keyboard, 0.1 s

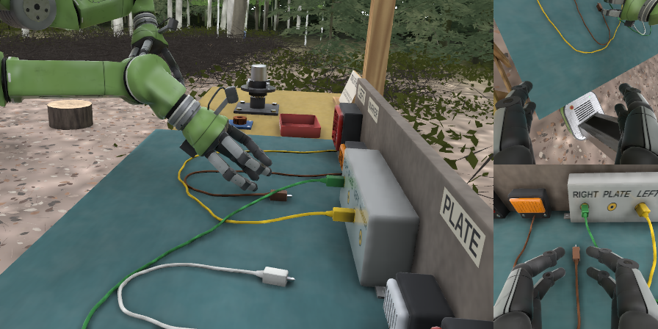R 31 285 792, 79 61 -5, -6 0 -100, 31, tips 18 -23 146, 18 24 147, -18 25 146, -18 -25 146. L -210 196 1175, 27 78 -56, -50 -38 -78, 126, tips 18 74 147, 18 -74 147, -18 -74 147, -18 74 147. Base. Camera 335, 1 32 95, 100 -4 0

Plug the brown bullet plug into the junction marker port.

R> d5 f6 x9 thumb 0 2 0 index 0 -1 0 ring 0 1 0
